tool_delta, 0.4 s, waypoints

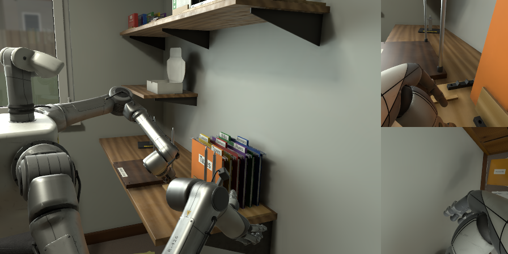R 162 406 789, 45 17 87, 55 71 -43, 104, tips 9 -10 133, 25 112 135, 7 113 135, -11 113 131. L -46 557 1334, 57 79 25, 38 2 -92, 17, tips 15 -27 135, 16 -74 135, 6 -47 80, -11 -43 71. Base. Camera 619, 0 22 98, 100 -2 0

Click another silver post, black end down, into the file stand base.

R500500500i500500500r500500500 L501647497488502513499t500500500i500500500m500500500r500500500 B500500500
